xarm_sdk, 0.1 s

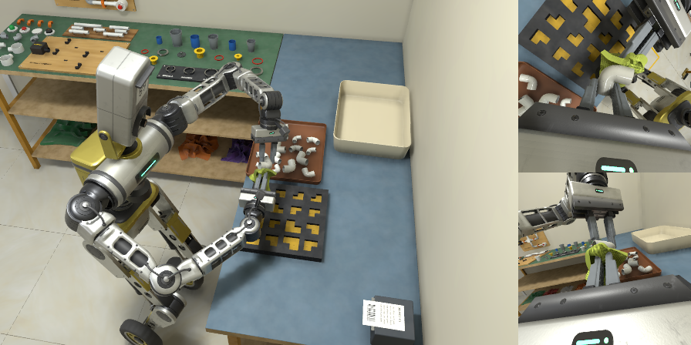R 401 207 188, -26 96 9, 97 26 0, 6. L 385 272 196, 10 -37 -93, -71 -67 19, 26. Base. Camera 855 -704 1292, -31 61 -73, 90 44 -2
right.set_servo_cartesian([401.3, 207.3, 187.8, 0.9, -85.0, -75.8])
right.set_gripper_position(45)
left.set_servo_cartesian([385.5, 272.4, 196.0, 168.1, -19.0, -42.6])
left.set_gripper_position(205)
base.move(0.0, 0.0, 0.0)

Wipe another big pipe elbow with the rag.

right.set_servo_cartesian([407.1, 214.3, 184.6, -2.3, -84.0, -72.6])
right.set_gripper_position(34)
left.set_servo_cartesian([397.9, 271.6, 196.9, 176.6, -22.8, -67.2])
left.set_gripper_position(4)
